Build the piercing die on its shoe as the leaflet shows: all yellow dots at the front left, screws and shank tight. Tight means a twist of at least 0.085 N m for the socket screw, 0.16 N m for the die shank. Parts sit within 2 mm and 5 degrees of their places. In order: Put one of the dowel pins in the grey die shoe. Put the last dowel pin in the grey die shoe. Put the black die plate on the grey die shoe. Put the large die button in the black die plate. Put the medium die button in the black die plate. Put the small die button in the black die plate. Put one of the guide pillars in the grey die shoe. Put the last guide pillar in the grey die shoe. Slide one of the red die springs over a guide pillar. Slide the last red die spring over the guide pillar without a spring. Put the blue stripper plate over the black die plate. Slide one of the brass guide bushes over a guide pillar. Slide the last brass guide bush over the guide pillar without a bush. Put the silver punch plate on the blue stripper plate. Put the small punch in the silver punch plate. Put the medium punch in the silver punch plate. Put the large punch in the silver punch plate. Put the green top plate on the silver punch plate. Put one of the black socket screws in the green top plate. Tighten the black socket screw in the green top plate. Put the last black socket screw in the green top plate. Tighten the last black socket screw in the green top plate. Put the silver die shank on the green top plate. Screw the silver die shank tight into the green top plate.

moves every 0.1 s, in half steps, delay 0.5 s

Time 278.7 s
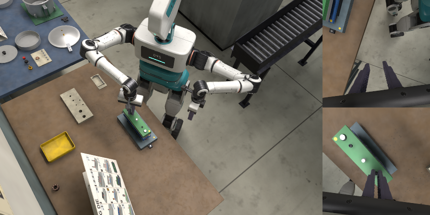C559 R481836437500600499409500541008e425760487 L566823428500600500540500592040e637770448

R497500500500608500500e513472507
R499500502501606498500
R500500500501598498500
R500500500500562500500
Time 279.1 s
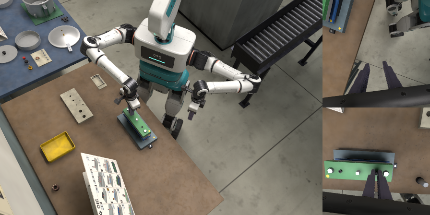C559 R481836436500600499466501594009e427756488 L566823428500600500540500592040e637770448

hold
R500500500500504500500
hold
R500500500500500500514
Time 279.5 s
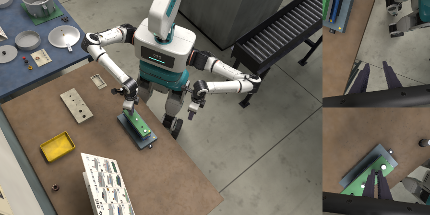C559 R481836436500600500542500591008e430751489 L566823428500600500540500592040e637770448

R500498500500500500506
hold
hold
hold
hold
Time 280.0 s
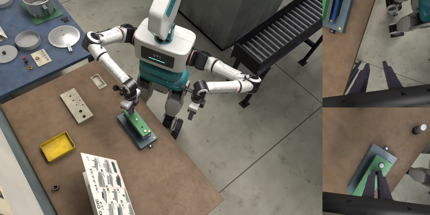C559 R481836436500600500550500586008e430750489 L566823428500600500540500592040e637770448

hold
hold
R499482502500494500500 L482486512500500500509
R495462504500486500500 L460472525500500503500
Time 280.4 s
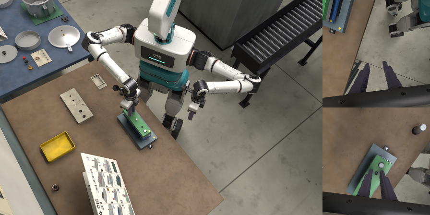C559 R481836436500600500550500586014e430750489 L566823428500600500540500592040e637770448

R479446512500476500500 L434468541501500506500
R464442523500468500500 L417472551503500507500e445450470
R448452532500464500500 L406486556504500505500e433446467
R439466537500464500500 L404500559504500505500e426452466
R434478541502464501500 L404512559504500508500e420462467
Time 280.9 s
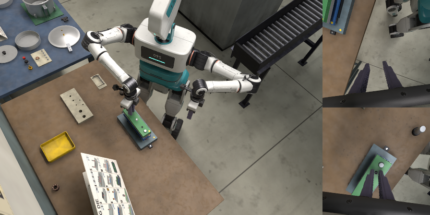C559 R480832437500600500546500589014e430749490 L562820431499600500540500592040e635767446

R431484542502464501500 L404518559504500508500e416468469
R431490542502464501500 L404522559504500508500e409472472
R430494543502464501500 L402524558504500508500e406476477
R431498542500464500500 L405524557504500508500e401478483
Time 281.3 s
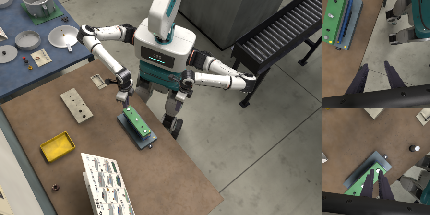C559 R470821443500600499522501598014e420747500 L543817442496600502540500592049e620756439

R431502542500464500500 L405522557503500510500
R430508543502464501500 L404522559503500510500
R430512543502466501500 L402524558504500508500
R431516542502466501500 L403524556504500508500
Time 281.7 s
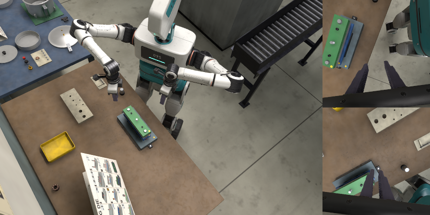C559 R457819451500600499498501600014e412749509 L524821453492600503540500592049e606751434

R435518539502464501500 L405524557504500508500e400496519
R444514534502470501500 L405526557501500508500e400498527
R457508526500478500500 L404528554501498508500e404508527
R475504514499488502500 L407538554504498508500e409520528
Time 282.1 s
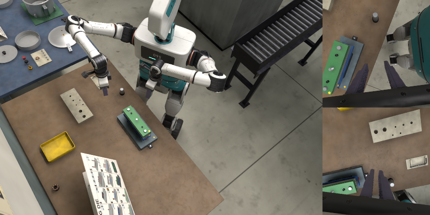C559 R439820461500600499468501595014e400756526 L501827467487599506540500592049e577747431

L412548550504500508500
R500500500 L429552540501500508500
L445552529501500508500
L463546518
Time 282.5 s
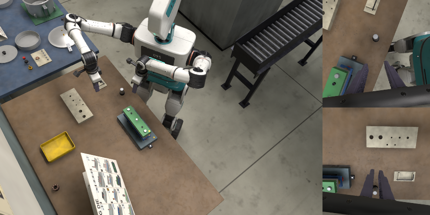C559 R428823468501600500449500586014e396762535 L483832478484598507540500592049e560746435

L476536510
L489520505500500503500
hold
hold
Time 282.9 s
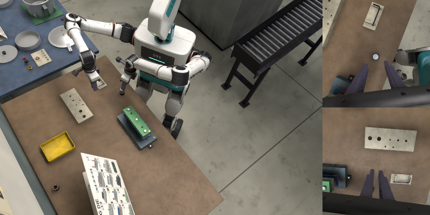C559 R426823469500600499446500584014e395763538 L466843489479597509539500592049e538753442

L500500497
hold
hold
L500500497
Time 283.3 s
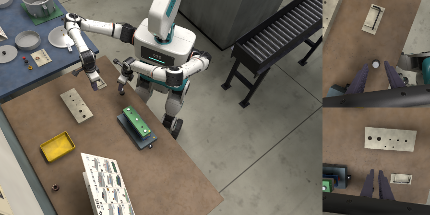C559 R426823469500600499447500584014e396763538 L462848490478597510540500592049e535756443

hold
hold
hold
L498512499
L497524500
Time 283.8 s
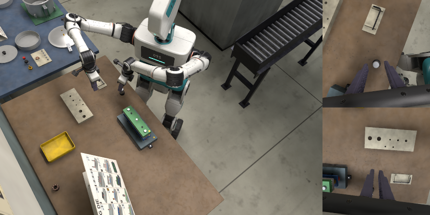C559 R426823469500600499447500585014e396763538 L462848490477597510540500592049e535756443

L496538502
L494544501
L496538502
L496524502
hold
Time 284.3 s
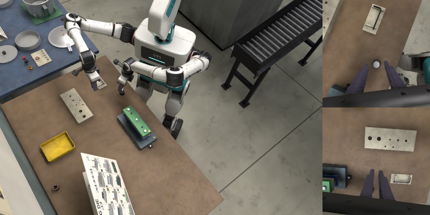C559 R426823469500600499447500585014e396763538 L462850490477597510540500592049e534757443

L500502500
L500500500500500500464
hold
hold
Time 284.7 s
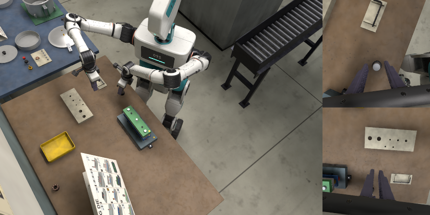C559 R426823469500600499447500585014e396763538 L461857490478597510540500592049e532760443

hold
hold
hold
L500498500
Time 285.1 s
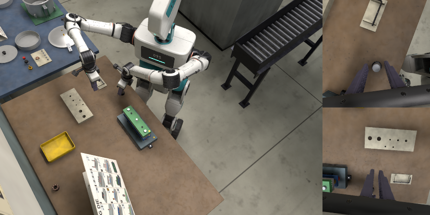C559 R426823469500600499447500585014e396763538 L461859490478597510540500592042e531761444

L500488500
L500476500
L500464500
L500462500
L500474500
hold
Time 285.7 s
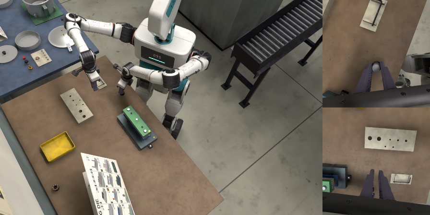C559 R426823469500600499447500585014e396763538 L461859490478597510540500592024e531761444

L500498500
hold
hold
hold
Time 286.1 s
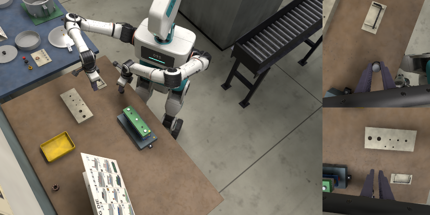C559 R426823469500600499447500585014e396763538 L461852490478597510540500592024e533758443

hold
L502498501
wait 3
L503478492
L508454481
L514432466
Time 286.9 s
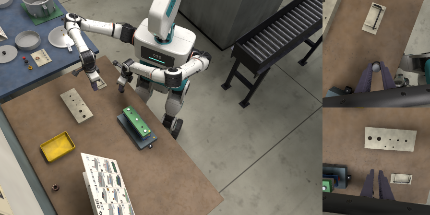C559 R426823469500600499447500585014e396763538 L461851490478597510540500592024e533758443

L518420454
L523422440
L528432429500500500500e565478475
L533448420
L536460415
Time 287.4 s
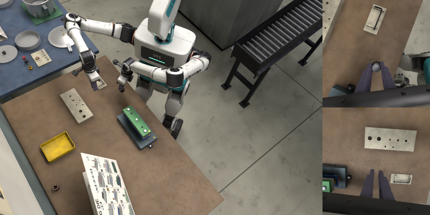C559 R426823469500600499447501585014e396763538 L462845488477597510540500592024e538754441

L537472411
L538478406
L538480406
L538478406
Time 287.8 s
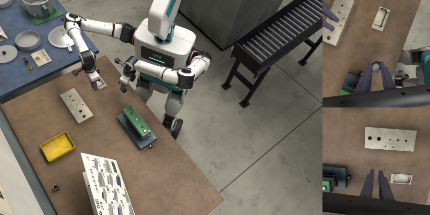C559 R426823469500600499447501585014e395763538 L468829474477597510540500592024e553750435

L536478408
L537480411
L533494420
L528508434
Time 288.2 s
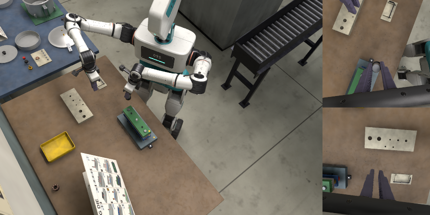C559 R426823469500600499447501585014e395763538 L476823454477597510540500592024e566753429

L517520456e513510495
L509524477e510506497
L503514490
hold
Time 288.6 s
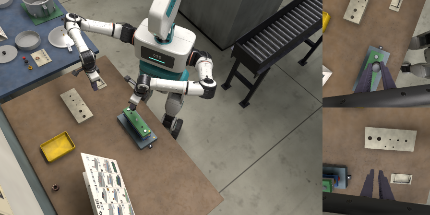C559 R426823469500600499447501585014e395763538 L485819434477597510540500592024e576756427

L500498500
hold
L500500500
L500506500
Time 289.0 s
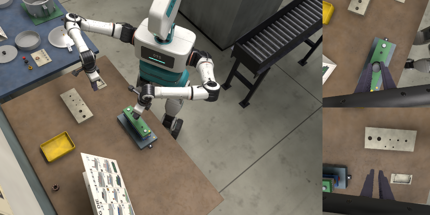C559 R426823469500600499447501585014e395763538 L488823426477597510540500592024e578759426

L500514500
L500514500
L500514500
L500514500
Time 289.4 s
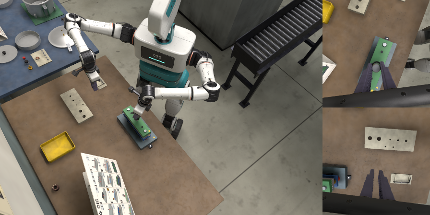C559 R426823469500600499447500585014e395763538 L488823426477597510540500592024e578759426

L500514500
L500508500
hold
hold
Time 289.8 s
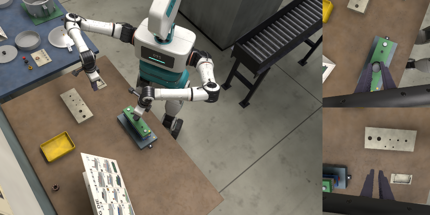C559 R426823469500600499447500585014e396763538 L488826426477597510540500592024e578760425

L500502503500500500515
hold
hold
L499500502
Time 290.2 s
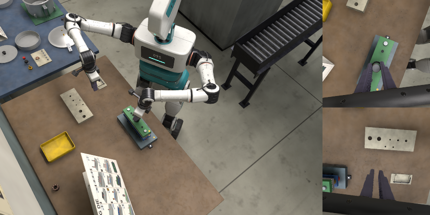C559 R426823469500600499447500585014e396763538 L488828426477597510540500592024e578761425

hold
hold
hold
hold
L503498500496500495500
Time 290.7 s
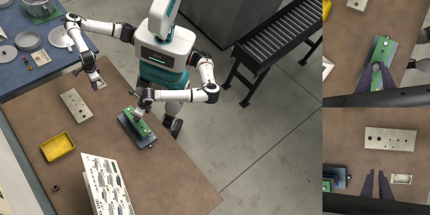C559 R426823469500600499447500585014e395763538 L488829426477597510540500592032e578761425

L504496498494500488500
L504494498493500483500
L504492498492500480500
L503492500492500480500
L500494500491500481500
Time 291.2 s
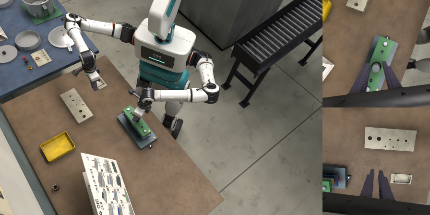C559 R426823469500600499447500585014e395763538 L488828426479597509540500592039e578760425

L500498500492500487500
L500498500496500492500
L500498500498500496500
hold
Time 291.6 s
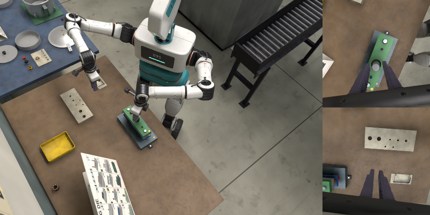C559 R426823469500600499447500585014e396763538 L489827425492600504540500592039e569756427

hold
L500512500500500500493
L500522500
L500516500
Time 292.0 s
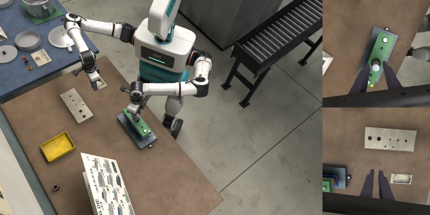C559 R426823469500600499447500585014e396763538 L489826425500600500540500592039e564755429

L500506500500500500504
hold
hold
hold
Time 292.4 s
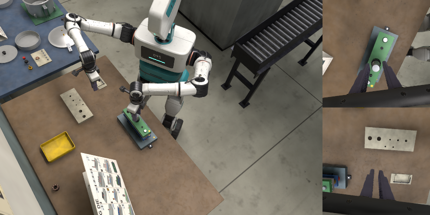C559 R426823469500600499447500585014e396763538 L489829425500600500540500592038e564756429

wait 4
L501500498500494500500
L501500498500458500500
L501500498500418500500e496480509
L500500500500402500500
L500498500500398500500
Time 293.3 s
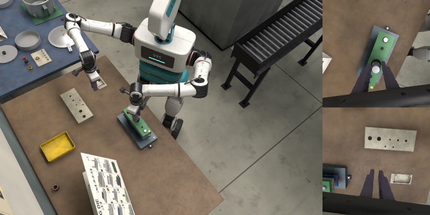C559 R426823469500600499447500585014e395763538 L489829425500600500540500592032e564756428

L500498500500398500500
L500500500500398500500e495476514
L500500500500398500500
L500500500500398500500
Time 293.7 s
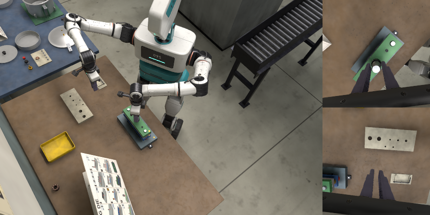C559 R426823469500600499447500585014e396763538 L489829425500600500491500600032e563753430

L500500500500398500500
L500500500500398500500e493474520
L500500500500398500500
L499500502500398500500
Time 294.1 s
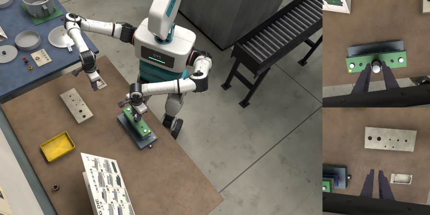C559 R426823469500600499447500585014e395763538 L489829425500600500424500565032e562748433

L500500500500398500500
L500500500500398500500
L500500500500398500500
L500500500500400500500
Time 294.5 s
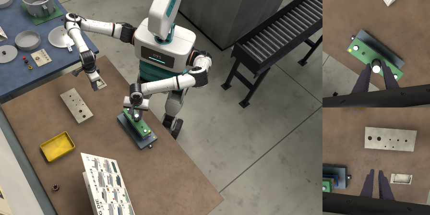C559 R426824469500600499447500585014e395763538 L489829425500600500400500503032e561745435

L500500500500400500500e482472532
L502500501500406500481
L500500503500440500500
L499502502
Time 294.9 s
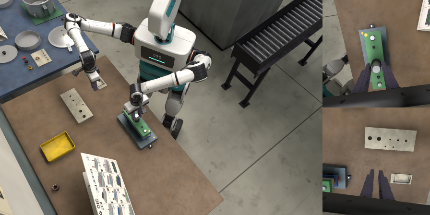C559 R426823469500600499447500585014e396763538 L489829425500600500433500425032e559738441

hold
L500502503501500498500
hold
hold
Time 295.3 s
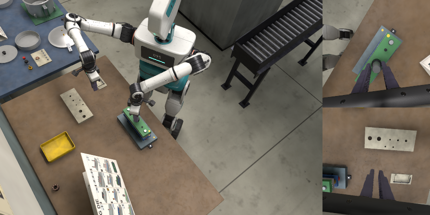C559 R426823469500600499447500585014e395763538 L489829425500600500490500400032e556734446

L500502503500502500500
hold
hold
L500502503500546500500
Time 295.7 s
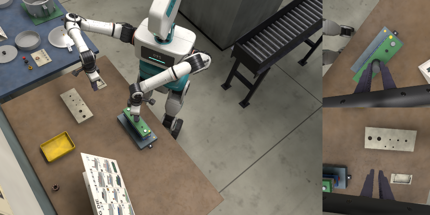C559 R426823469500600499447500585014e396763538 L489829425500600500492500400024e555734446

L500502503500590500500
L500502503500606500500
L500500503500608500500
L499500502500608500500
L499500502500608500500
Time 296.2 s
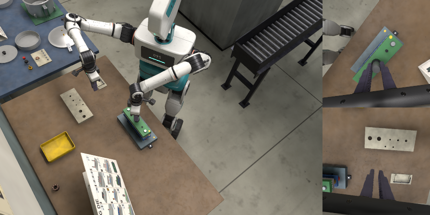C559 R426823469500600499447500585014e395763538 L489829425500600500479500402024e556734445

L500500503500608500500
L500500503500608500500
L499500502500608500500
L499500502500608500500
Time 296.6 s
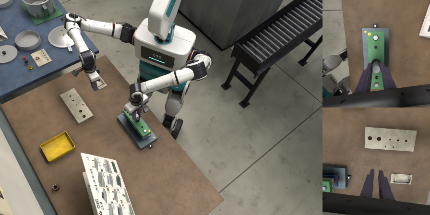C559 R426823469500600499447500585014e395763538 L489830425500600500422500438024e559738441

L499500502500608500500e505520486
L500500503500608500500
L500500503500608500500
L499498502500608500500
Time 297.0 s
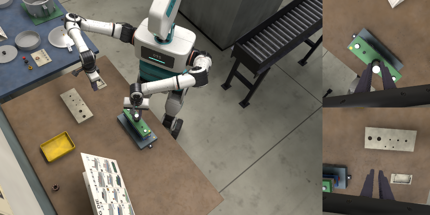C559 R426823469500600499447500585014e395763538 L489830425500600500401500513024e561744435

L499498502500608500500
L499498502500608500500
L499498502500608500500e503516492
L499498502500606500500
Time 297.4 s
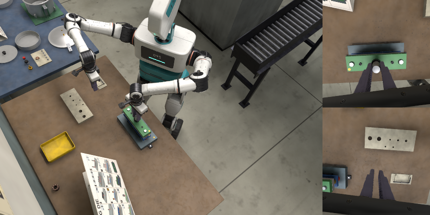C559 R426823469500600499447500585014e395763538 L489830425500600500449500586024e563751431

L499498502500606500500
L499498502500606500500
L500498500500606500500
L500498500500606500500
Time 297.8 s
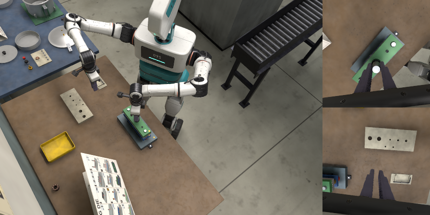C559 R426823469500600499447500585014e395763538 L489830425500600500526500596024e564755429

L500498500500606500500e501512496
L500498500500606500500
L499498502500606500500
L499498502500606500500
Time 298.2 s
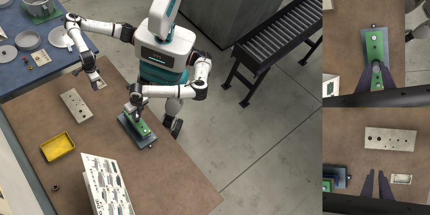C559 R426823469500600499447500585014e395763538 L489830425500600500582500557024e564759427

L500498500500606500500
L500496500500606500500e501508498
L500496500500606500500
L499496502500600500515
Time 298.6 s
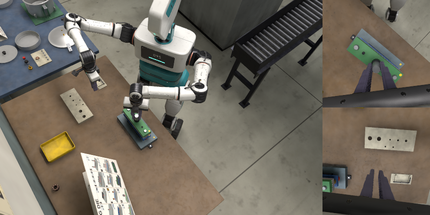C559 R426823469500600499447500585014e395763538 L489830425500600500598500481024e564762426

L499496502500562500508
L499494502500522500500
hold
hold
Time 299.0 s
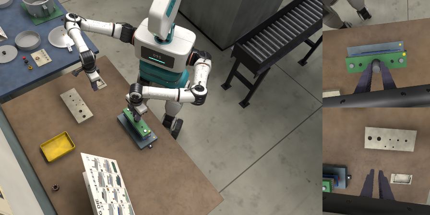C559 R426824469500600499447500585014e396763538 L489830425500600500546500411024e564766425

hold
hold
hold
hold
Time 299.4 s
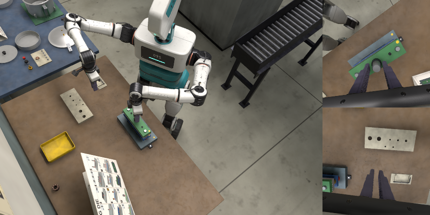C559 R426823469500600499447501585014e396763538 L489829426500600500519500402032e564767425

L501500498
L503500500500492500500
L503500500500456500500
L500500500500416500500
L500500500500398500500e502482504
L499500502500394500500
L500500500500394500500
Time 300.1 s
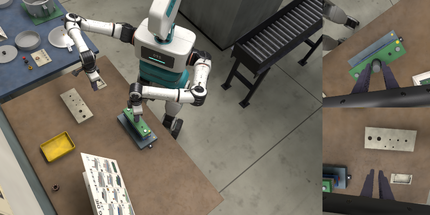C559 R426823469500600499447500585014e396763538 L489829425500600500520500402032e564767425

L500500500500394500500
L500500500500394500500
L500500500500394500500e503480507
L500500500500394500500
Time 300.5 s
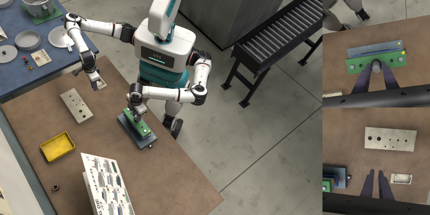C559 R426823469500600499447500585014e396763538 L489829425500600500566500425032e564765425

L500500500499394502500
L500500500499394502500
L500498500500394500500
L500500500502394501500e496478509
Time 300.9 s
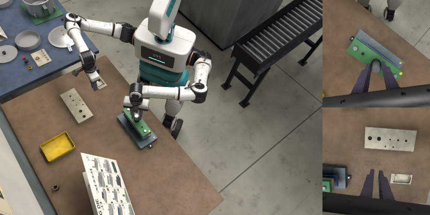C559 R426823469500600499447500585014e395763538 L489829425501600500600499505032e564761427

L499500502502394501500
L500500500500394500500
L500500500500394500500
L500500500500394500500
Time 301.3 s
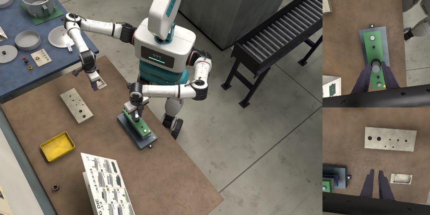C559 R426823469500600499447500585014e395763538 L489829425500600500566500575032e564758428

L500500500500396500500e497474515
L500500500500396500500
L500498500500394500500
L500500500500394500500
